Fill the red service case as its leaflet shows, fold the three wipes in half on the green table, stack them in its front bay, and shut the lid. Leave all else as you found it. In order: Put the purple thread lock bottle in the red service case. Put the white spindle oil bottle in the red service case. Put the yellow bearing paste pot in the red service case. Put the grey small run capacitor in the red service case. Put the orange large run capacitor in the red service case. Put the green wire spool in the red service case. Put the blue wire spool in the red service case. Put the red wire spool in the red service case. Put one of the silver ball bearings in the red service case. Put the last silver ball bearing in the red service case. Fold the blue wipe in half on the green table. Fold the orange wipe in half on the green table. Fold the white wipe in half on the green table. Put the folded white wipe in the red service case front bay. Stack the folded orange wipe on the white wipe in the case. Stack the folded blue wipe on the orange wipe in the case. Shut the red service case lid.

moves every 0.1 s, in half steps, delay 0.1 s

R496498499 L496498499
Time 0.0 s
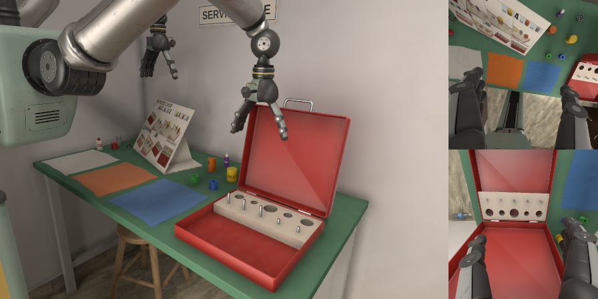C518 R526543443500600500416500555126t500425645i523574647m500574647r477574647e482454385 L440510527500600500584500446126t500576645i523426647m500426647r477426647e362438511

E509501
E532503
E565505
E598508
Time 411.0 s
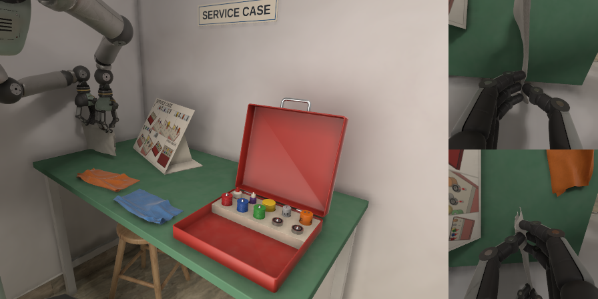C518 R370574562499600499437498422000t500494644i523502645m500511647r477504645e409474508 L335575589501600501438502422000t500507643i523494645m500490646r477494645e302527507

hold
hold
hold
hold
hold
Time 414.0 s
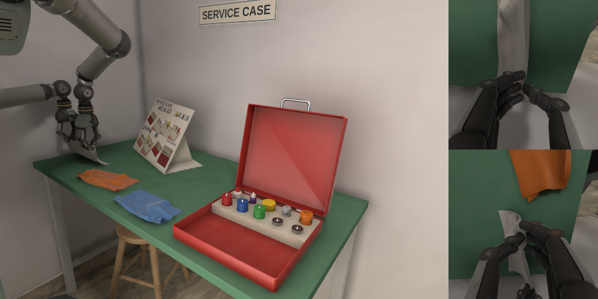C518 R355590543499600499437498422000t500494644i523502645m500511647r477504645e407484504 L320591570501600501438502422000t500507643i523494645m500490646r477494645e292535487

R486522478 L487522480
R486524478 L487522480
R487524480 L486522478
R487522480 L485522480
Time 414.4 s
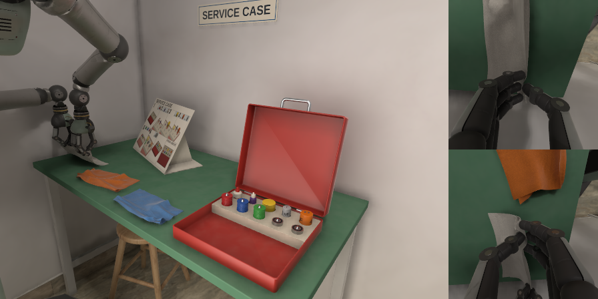C518 R351595538499600499437498422000t500494644i523502645m500511647r477504645e405488503 L317596566501600501438502422000t500507643i523494645m500490646r477494645e288536483

R487522480 L485524480
R487522480 L487522480
R486522478 L486522478
R486522478 L487522480
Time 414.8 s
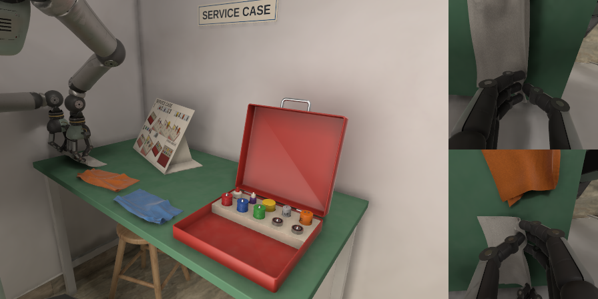C518 R348601534499600498437498422000t500494644i523502645m500511647r477504645e402493501 L313602561501600501438502421000t500507643i523494645m500490646r477494645e283537479

R487522480 L487522480
R487522480 L486520478
R486518478 L484518479
R484514474 L483514477
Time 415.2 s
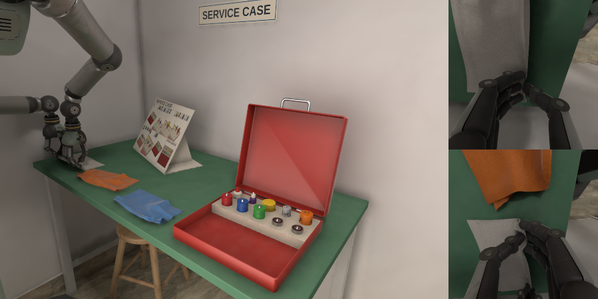C518 R344606530499600498437498422000t500494644i523502645m500511647r477504645e400496499 L310607557501600501438502422000t500507643i523494645m500490646r477494645e278537476

R483508475 L485508476
R487504480 L486504478
R491502484 L491500484
L496500491
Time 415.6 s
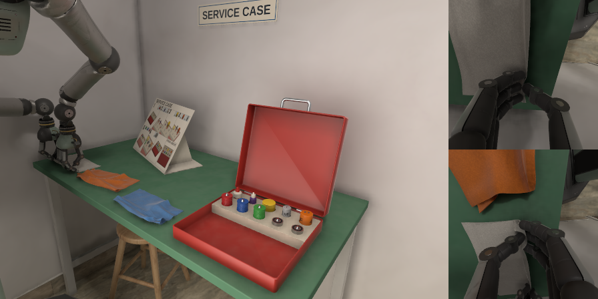C518 R342608526499600499437498422000t500494644i523502645m500511647r477504645e399498498 L307608553501600501438502421000t500507643i523494645m500490646r477494645e276537472

R498498496
hold
hold
L499498498
R498498496t500503498i500501500m500494498r500501500 L498498496t500499500i500499500m500502500r500499501
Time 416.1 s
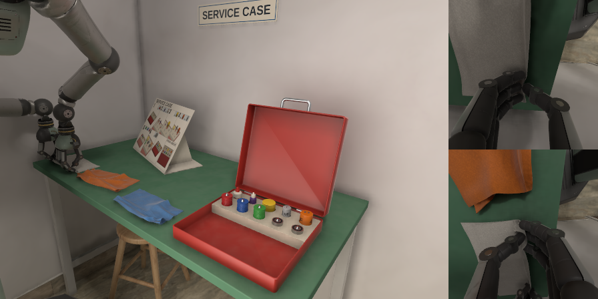C518 R341608525499600498437498422000t500494644i523502645m500511647r477504645e398498498 L307609553501600501438502421000t500507643i523494645m500490646r477494645e275536471

R498498494t500497500i500507501m500498499r500505501 L498498494t500506501i500494500m500497500r500494501
R499498492t500496501i500506501r500504501 L498498494t500506502i500494501m500498500r500494501
R499498494t500492501i500508501m500502499r500507501 L499498494t500509502i500492501m500494500r500492501
R498498494t500494502i500504501m500500499r500503501 L499498494t500505502i500496501m500498501r500496501
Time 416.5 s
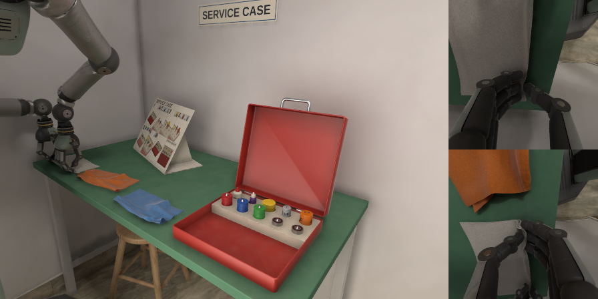C518 R341608525499600499437498422001t500492644i523507646m500511647r477508646e398498498 L306609552501600501438502421004t500511643i523490646m500489646r477490646e275536471

R498496496t500494500i500505500m500504500r500505500 L499494494t500506501i500495501m500495501r500495501
R501492497t500493500i500507500m500506500r500507500 L498490496t500508500i500493500m500493500r500493500
R501488497t500491500i500510500m500509501r500510500 L501490497t500510500i500490500m500490500r500490500
R501486497t500489500i500511500m500511500r500511500 L501490497t500510500i500490500m500491500r500490500
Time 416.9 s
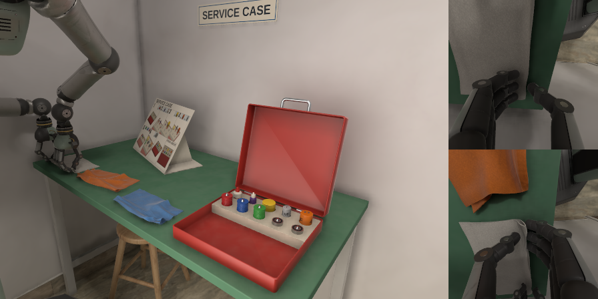C518 R340607524499600499437498422011t500485645i523513646m500514646r477513646e399498498 L306608551501600501438502421016t500518645i523484647m500483647r477484647e276536470

R501482497t500490500i500510500m500510500r500510500 L501486497
R502478499r500506500 L502482499i500497500
R508480508 L503480503
R517484519 L507482506m500499500
